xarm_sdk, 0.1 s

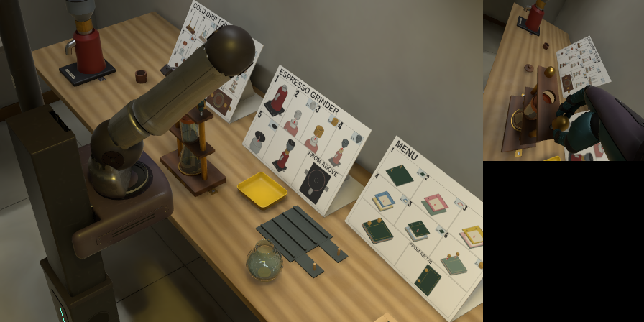R 418 220 312, 0 0 -100, 49 87 0, 19, tips 15 28 124, 23 61 126, 6 62 125, -10 43 56, -22 42 51. Base. Camera -359 -1049 1377, 44 61 -65, 81 -59 0
arm.set_servo_cartesian([417.8, 219.7, 312.4, -180.0, -0.3, 150.4])
arm.set_gripper_position(169)
arm.move_thumb(14.8, 27.5, 124.1)
arm.move_index(23.3, 61.3, 125.5)
arm.move_middle(6.3, 62.0, 124.9)
arm.move_ring(-9.9, 42.8, 55.6)
arm.move_little(-21.8, 41.7, 51.0)
base.move(0.0, 0.0, 0.0)

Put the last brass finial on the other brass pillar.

arm.set_servo_cartesian([416.5, 218.3, 305.8, -179.9, 0.2, 150.4])
arm.set_gripper_position(33)
arm.move_thumb(15.3, 38.8, 121.1)
arm.move_index(22.3, 56.0, 123.0)
arm.move_middle(6.1, 56.6, 122.8)
arm.move_ring(-10.0, 43.1, 55.2)
arm.move_little(-21.4, 41.7, 51.0)
base.move(0.1, 0.1, 0.0)
